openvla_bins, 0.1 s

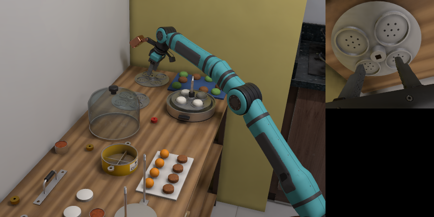R -56 -199 2256, -33 73 60, -43 45 -78, 57. Camera 1019, 3 -86 -50

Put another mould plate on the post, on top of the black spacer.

128 132 131 128 128 128 132
